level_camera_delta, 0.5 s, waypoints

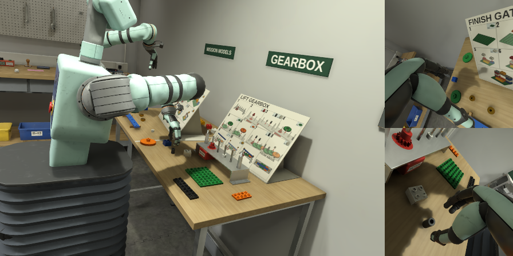R -30 406 1059, 0 100 0, 46 0 -89, 46, tips 13 10 105, 20 69 106, 5 68 105. L -200 144 1446, 0 100 0, -13 0 -99, 81, tips 13 10 103, 18 -89 104, 3 -90 105. Base. Camera 466, 4 30 95, 99 -13 0

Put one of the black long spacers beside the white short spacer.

R502508500500500500494t500504500i500496500m500496500 L500500499500500500500 B500500500
